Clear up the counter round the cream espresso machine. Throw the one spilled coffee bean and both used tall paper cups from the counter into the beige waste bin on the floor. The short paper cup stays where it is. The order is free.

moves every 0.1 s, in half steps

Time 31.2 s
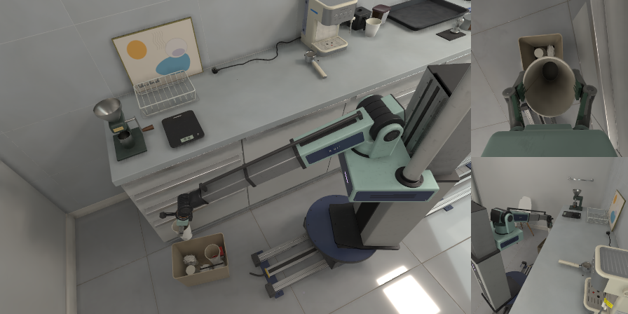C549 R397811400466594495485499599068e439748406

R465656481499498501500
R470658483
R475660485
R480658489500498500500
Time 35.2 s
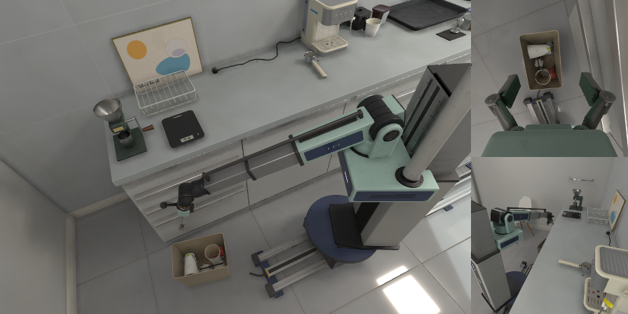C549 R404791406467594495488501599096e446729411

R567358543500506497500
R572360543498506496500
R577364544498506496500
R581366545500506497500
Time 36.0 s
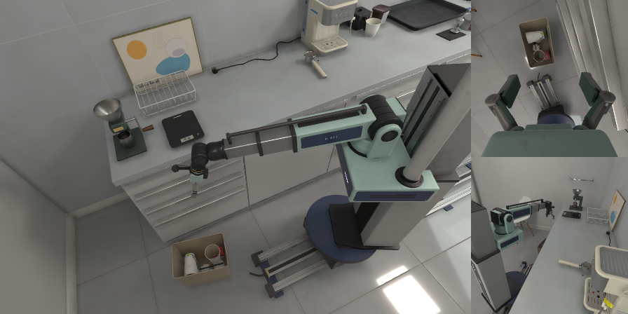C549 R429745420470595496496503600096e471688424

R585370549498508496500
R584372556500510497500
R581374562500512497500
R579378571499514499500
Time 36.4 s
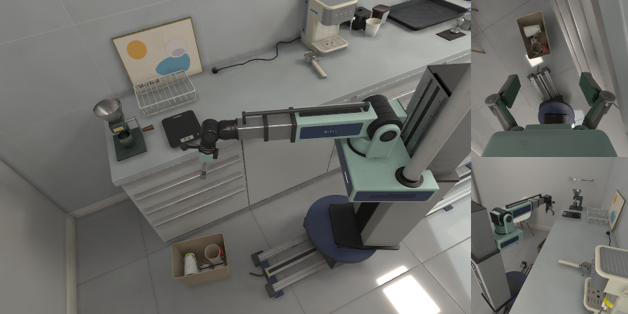C549 R443723429471596497501503600096e485669431

R578382578497516497500
R575388589498518496500
R576394598498520496500
R573404609500522497500
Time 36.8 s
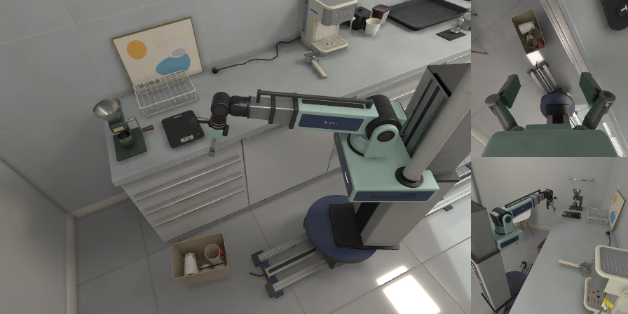C549 R455706441473596498510504599096e496653442

R571414618499526499460
R568426629500528497460
R564438636500530497460
R562454645500532497460
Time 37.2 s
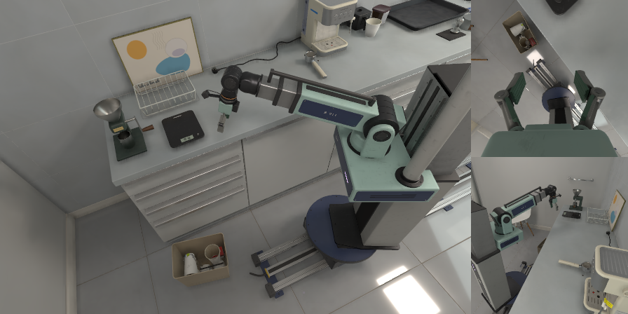C549 R468690464474596502526505596070e507642458

R561466649499534499460
R562480653499534499460
R564488655500534500500
R566496652500534500500
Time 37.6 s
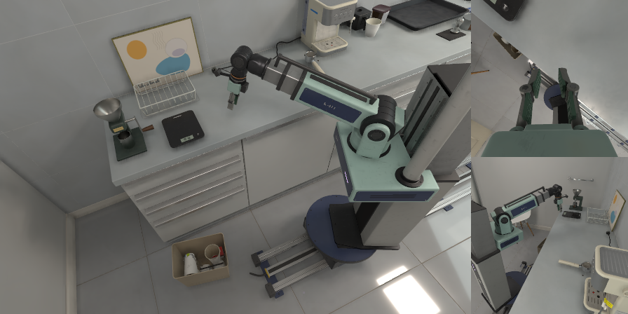C549 R479685489475597505544506590018e515638476

R571500650500536500500
R577500646500536500500
R584500644501534499500
R593500638501534499500
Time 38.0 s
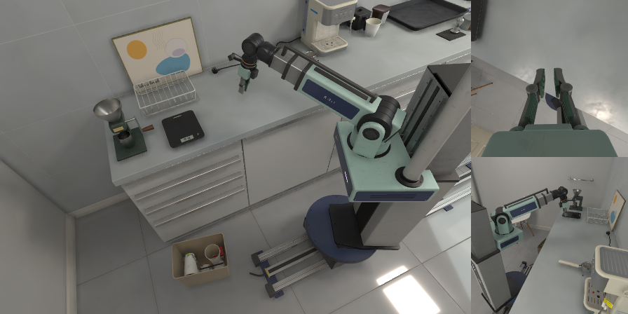C549 R489685511476597509559507580015e524638494

R598500635500534500500
R604500629500534500500
R609500623500534500500
R616500619500534500500
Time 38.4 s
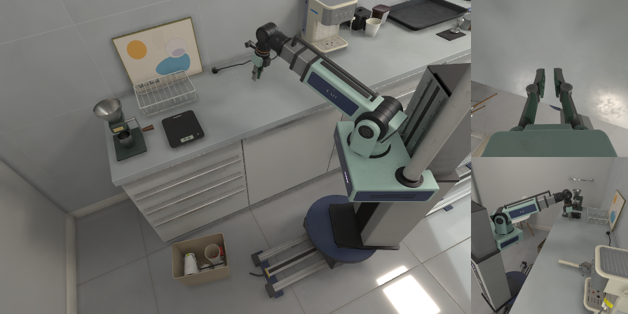C549 R508685535478597513575508566015e537638511

R622500613500534500500
R627500607500534500500
R631500600500534497500
R636500594500534497500
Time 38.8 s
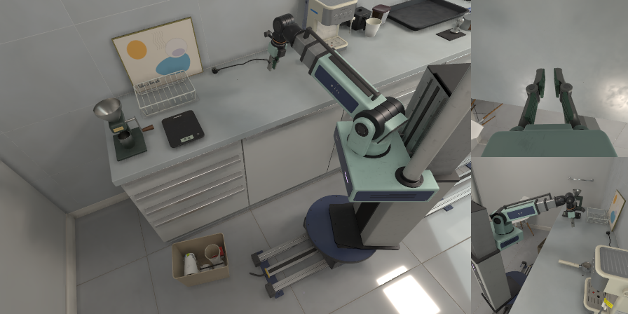C549 R529685554481597517586509550015e553638524

R640500587501534499500
R644502580500534500500
R647502574500534500500
R651500567500532500500
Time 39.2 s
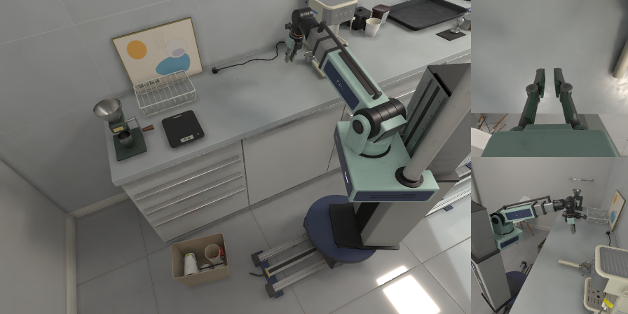C549 R552685567484597520594509532015e570638534

R654500561501532499500
R658500551501532499500
R657504548501532499500
R649514554501532499500
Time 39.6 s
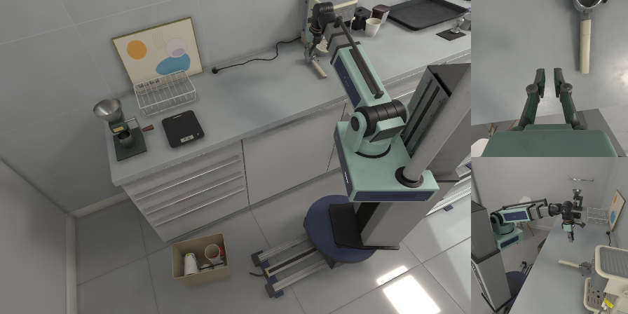C549 R578685577488597522599509515015e590638541

R635530566501528499500
R606554585501522499500
R579574600501516499500
R548584607501510499500
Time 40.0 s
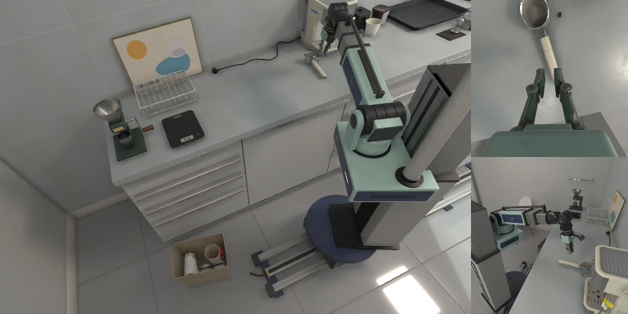C549 R598692590491597524600509501015e605643552

R524582604504506498500
R510570589
R504558572
R502546557
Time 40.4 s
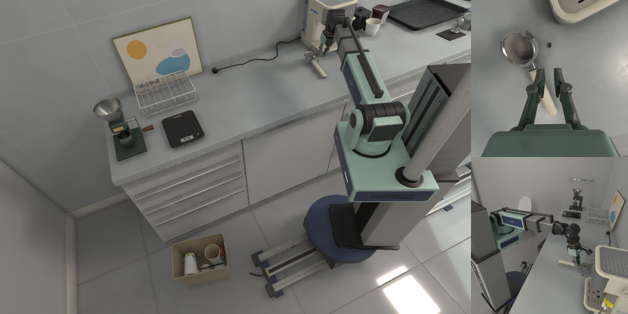C549 R601704604492596526600509498015e607653566

R500536544
R498524528
hold
hold
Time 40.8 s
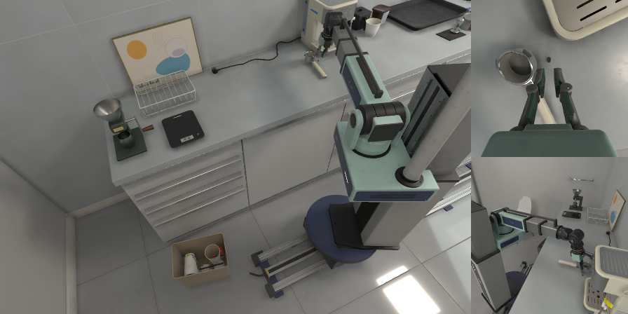C549 R601710611492596526600509498015e607658571

hold
hold
R500506506500502500500
R499514513
R498522520
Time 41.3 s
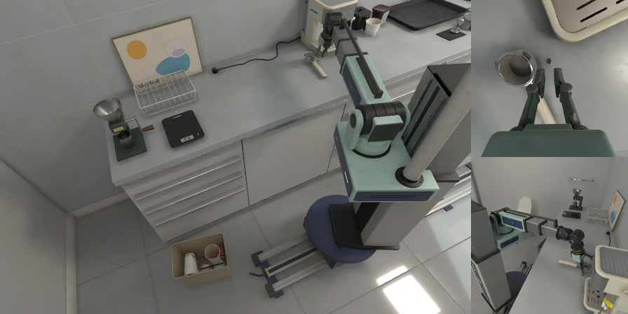C549 R601710611492596526600508498015e607658572

R498528523
R498530523
R498530523
R499526521
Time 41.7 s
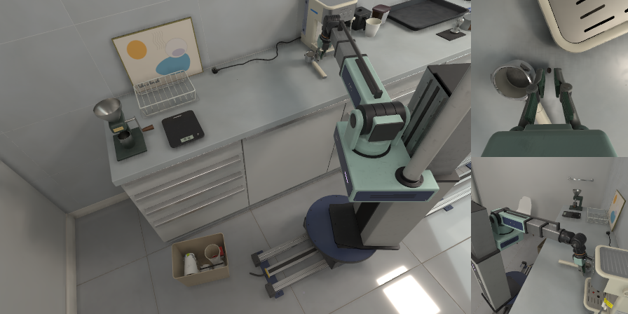C549 R601715616493596526600508497015e606662576

R501522517
hold
R502508504501500499500
R503504500501500490500
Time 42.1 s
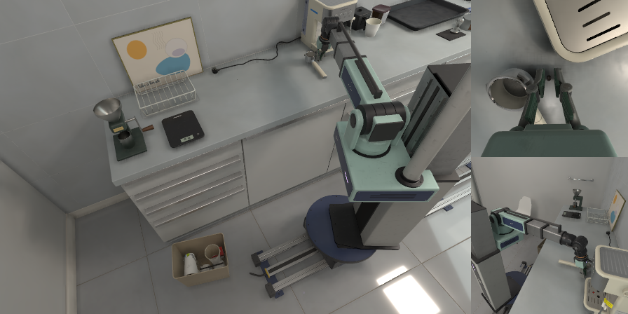C549 R601718618493596526600508497015e606665578

R506504500499500483500
R506506500499500483500
R504508501
hold
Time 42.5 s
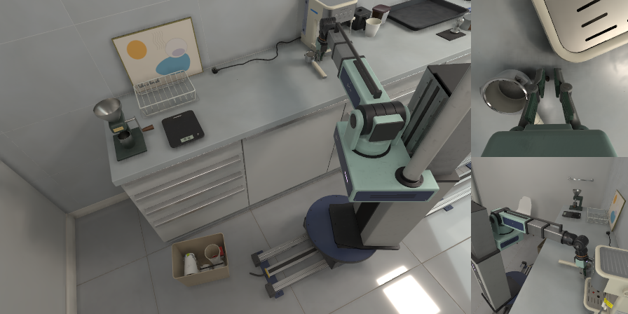C549 R602719618500597526600501497015e603665578

hold
hold
R500506500500500500492
hold
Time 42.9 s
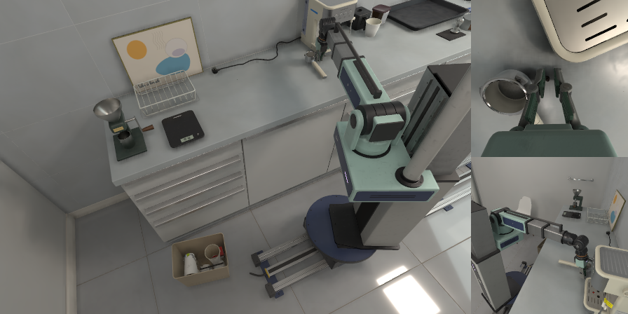C549 R602719618501596526600500497015e603665578

hold
hold
R500504500
R500494497500500500497
R501478493
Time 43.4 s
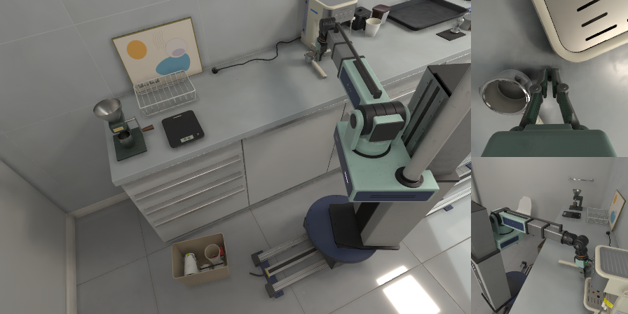C549 R602719618501596526600500497007e603665578

R502456480
R504434466
R507426454
R508424450
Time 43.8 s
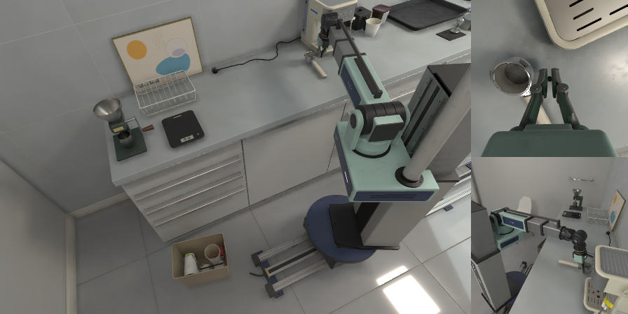C549 R602710613501596526600500497006e603658573

R508436456
R506452467
R504470481
R501486490
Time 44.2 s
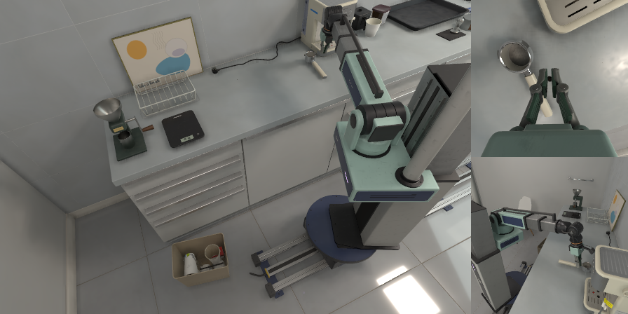C549 R603701607501596527600500497006e604650567

hold
hold
hold
R481500496500496500500
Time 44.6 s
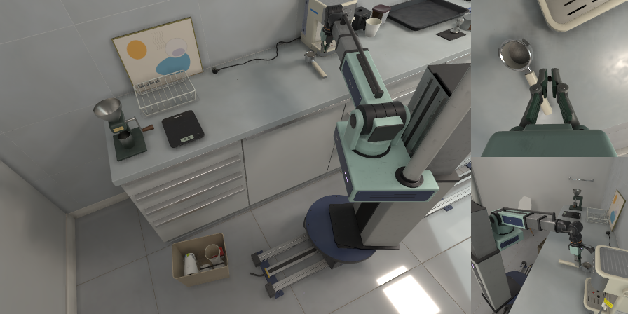C549 R603700606501596526600500497006e604649567

R460500493500492500500
R426500486500488500500
R399500480500484500500
R373500469500478500500
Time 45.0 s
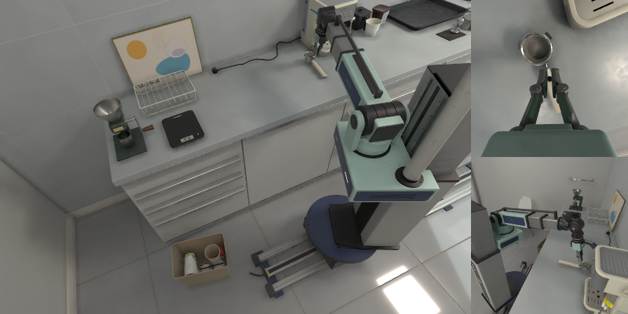C549 R591700604499596526600500505006e597649565

R357500460500474500500
R348502452500472500500
R347502445500472500500
R349502439500472500500
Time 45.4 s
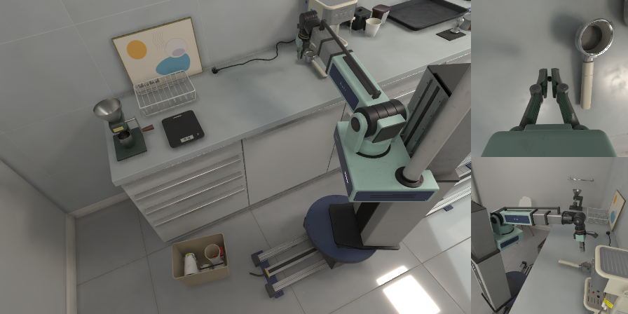C549 R566700596496596526598499520006e578650558

R352500433499472501500
R354500427499470501500
R357500422499470501500
R360500413500470500500
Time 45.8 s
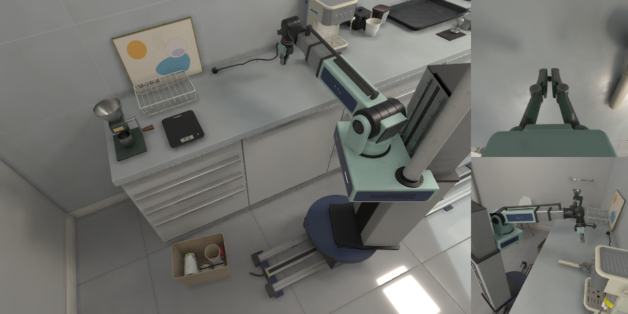C549 R542700583491597525593499536006e559650549

R365500407501470501500
R369502403500470503500
R373502398499470501500
R377502394499470501500
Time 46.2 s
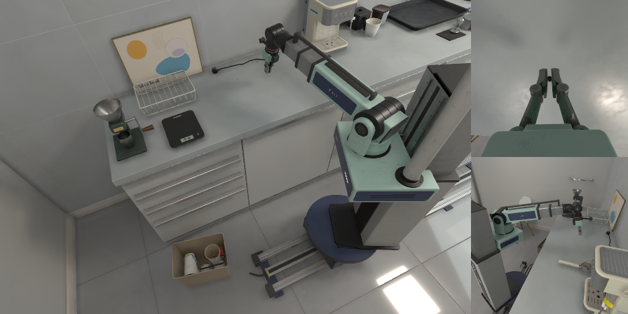C549 R522700569487596523587499550006e543650535

R381500387499470501500
R387500381499470501500
R392500378499470501500
R398502372500470500500
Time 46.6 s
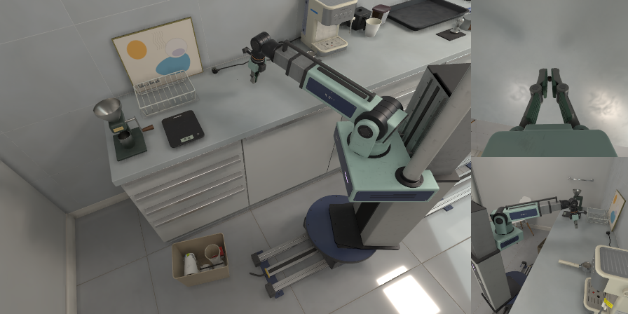C549 R501700547483596520575499566006e529650520

R403502369500468500500
R410500365499468501500
R416500362499468501500
R423500357499468501500
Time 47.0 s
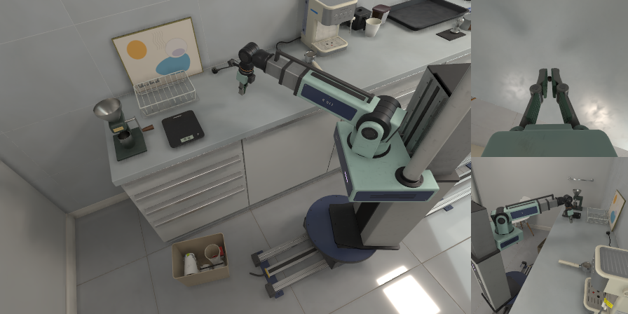C549 R487700527480596518564499577006e518650503

R427502353499468501500
R434502351499468501500
R441502349499468501500
R448502345499468501500
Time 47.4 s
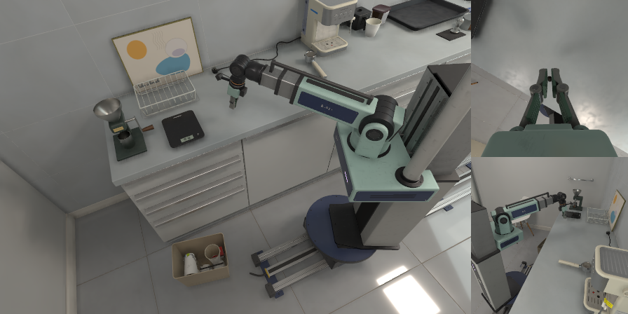C549 R475701499477596513547499588006e511651484

R452506343499468501500
R455514343499468501500
R455524346499468501500
R455538349499468501500
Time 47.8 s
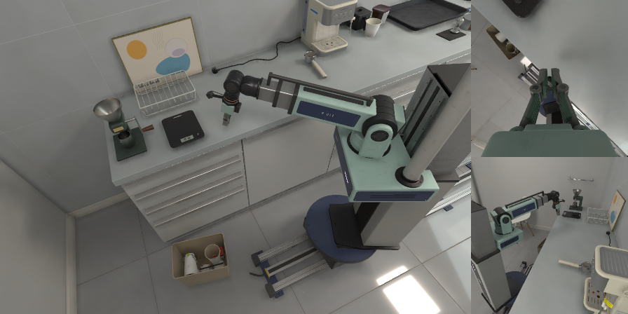C549 R467703473474596509530499596006e506652464

R454550353499468501500
R451564362499470501500
R447576369499472501500
R445588377500476503500
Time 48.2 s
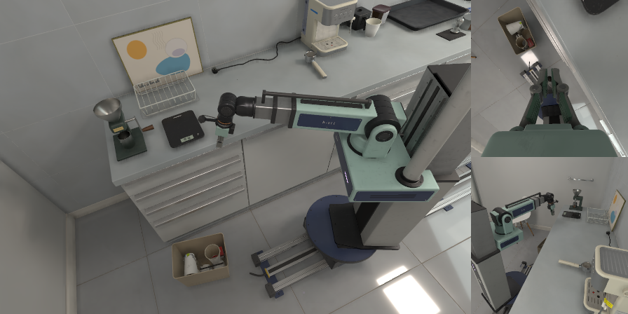C549 R459714450473596504513499599006e500660447

R442598386500476503500
R440608395500480503500
R436616405499480501500
R433622413497484503500
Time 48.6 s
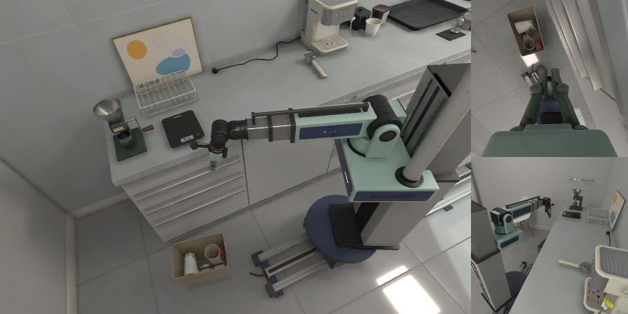C549 R449732432471596501501499600006e492675433

R431624422497484503500
R430626429499488504500
R427628435500488503500
R427632440500490503500
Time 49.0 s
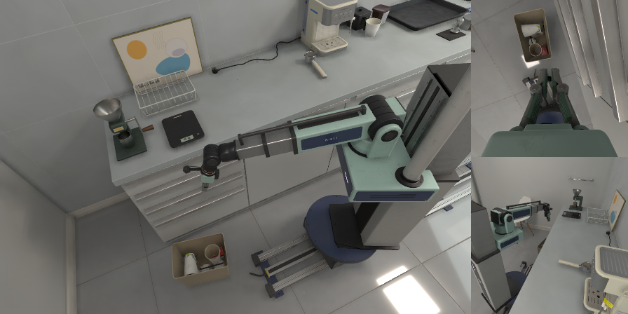C549 R437754420469595499493499600006e481693423

R426632445499490501500
R427634446497492503500
R430634446497492503500
R433638446500492503500
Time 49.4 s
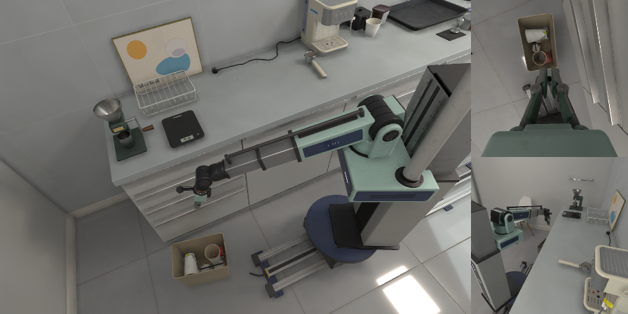C549 R425776411468595496489500599006e468713416

R437640447500492503500
R443642450500492503500
R449644452
R453648456499494501500
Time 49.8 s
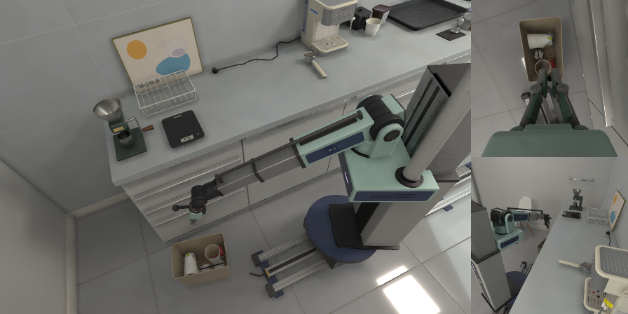C549 R415800402467594495485500599006e458734409

R455650458499494501500
R459652462
R465654464500496503500
R471656470
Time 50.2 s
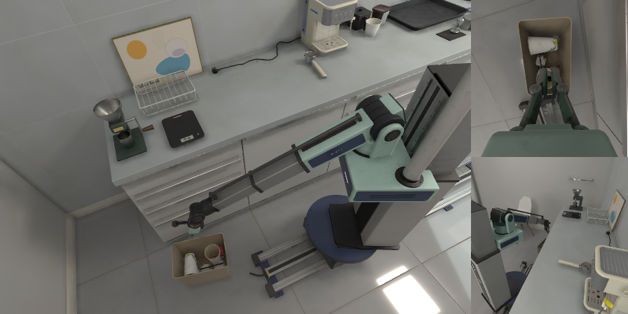C549 R409826396466594494482500598006e450758404

R475658474500496500500
R479658478500496500500
R482658481
R488652486
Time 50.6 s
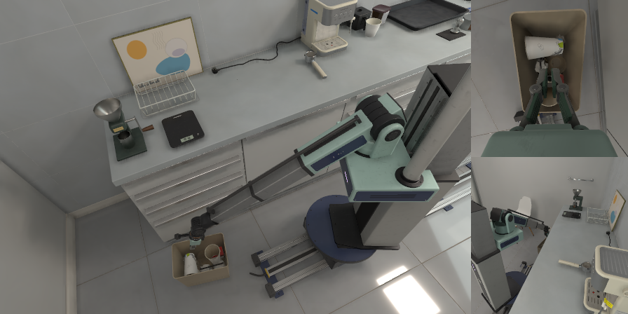C549 R405853392466594494480499598006e445782400

R490642490
R494620495
R497602497
R500588500
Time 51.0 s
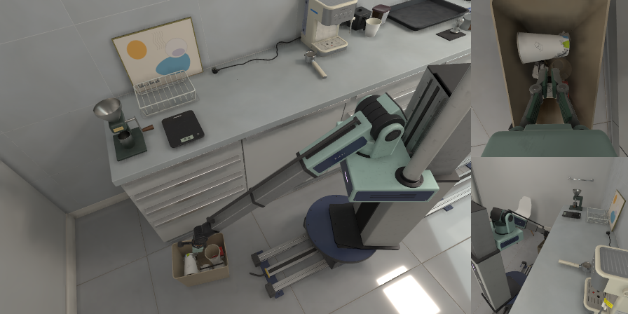C549 R404871391466594494480499598006e443803398

R500580500
R500570500
R501558501
R500536500
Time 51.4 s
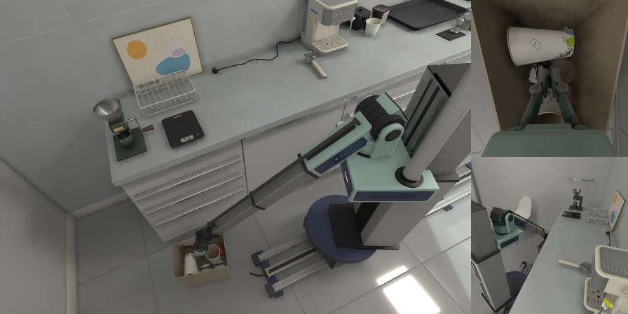C549 R404884391466594494480500598006e442814398

hold
R500506500
hold
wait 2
R500500500500500500522
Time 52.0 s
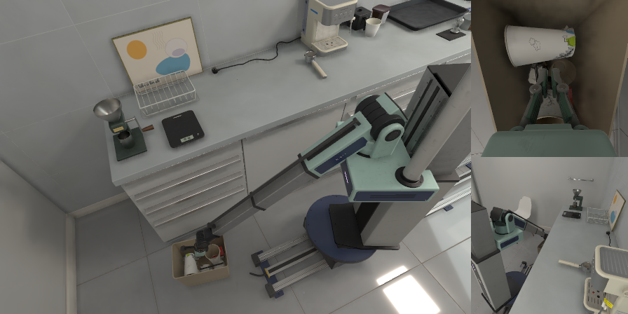C549 R404886391466594494480500598006e442816398

hold
hold
hold
R500498500
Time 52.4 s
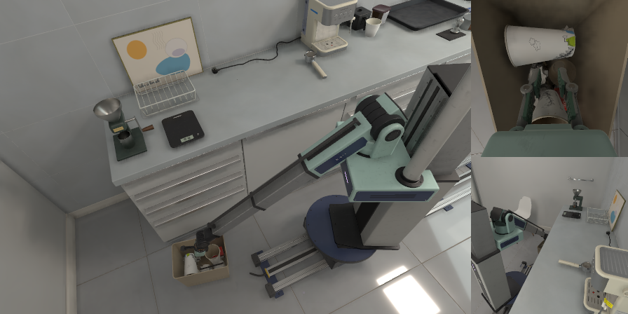C549 R404886391466594494480500598028e442816398

R500482500
R503460500500500500540
R504424501500500500540
R507396501500500500540
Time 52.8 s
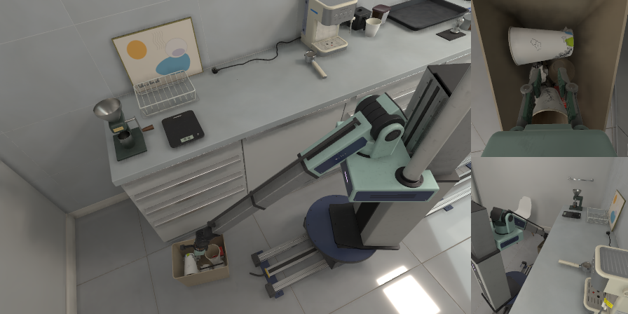C549 R404880391466594494480500598032e443811398

R511370502500500500540
R519356504500500500540
R526350505500500500524
R533352506
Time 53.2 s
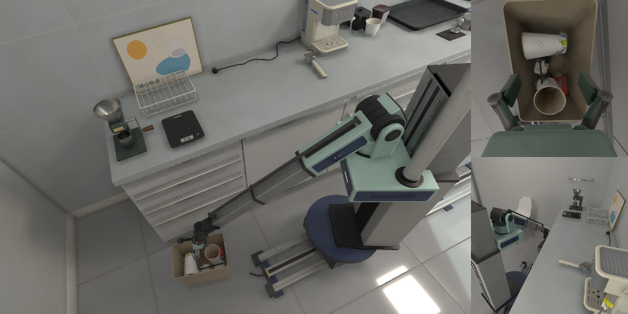C549 R407858391466594494480499598096e446790399

R533362506
R533376506
R526402505
R519428504
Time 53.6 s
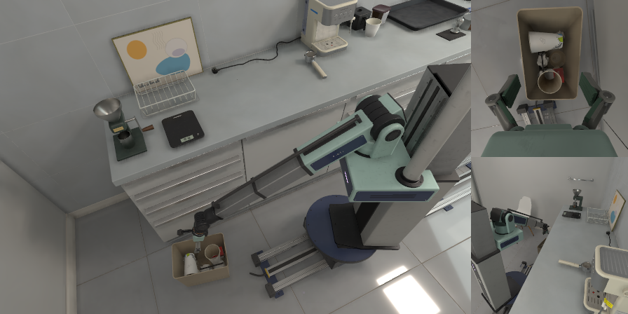C549 R412836392466594494480499598096e453770400

R511460502
hold
hold
hold
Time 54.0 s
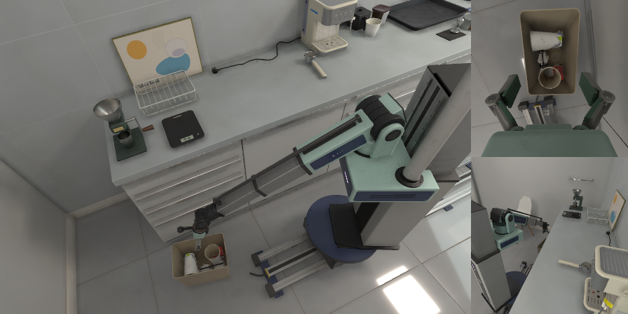C549 R414831393466594494480500598096e454765401

hold
hold
hold
hold
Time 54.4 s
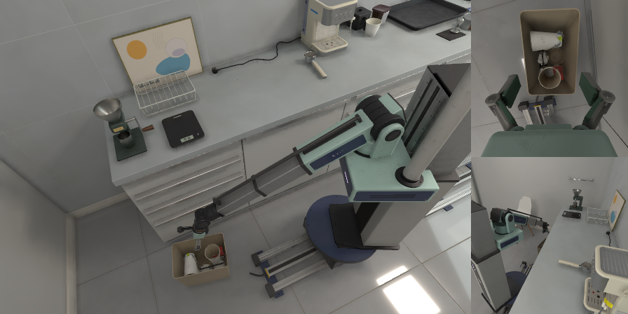C549 R414831393466594494480500598096e454765401

hold
hold
hold
hold
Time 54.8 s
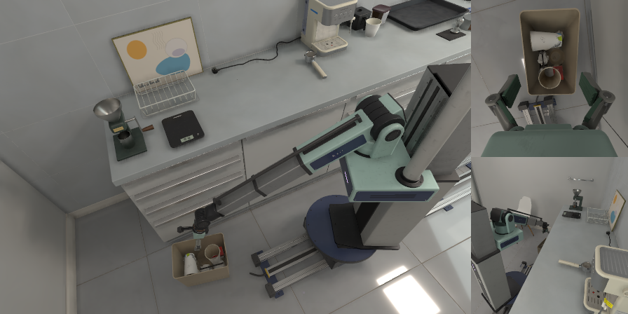C549 R414831393466594494480500598096e454765401

done
